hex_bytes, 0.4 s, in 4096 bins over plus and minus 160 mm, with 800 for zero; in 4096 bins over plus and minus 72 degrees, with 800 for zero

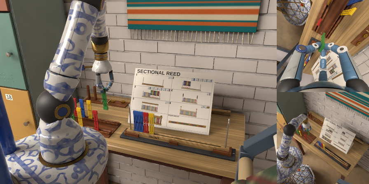R -180 435 1061, -2 100 0, 37 0 93, 4, tips 0 -12 146, 6 6 144, -7 6 144. Base. Camera 664, -1 39 92, 100 3 0

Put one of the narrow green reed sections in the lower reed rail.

3759326C1800800800FB980080080080F7FE80D7F37F280D800800800
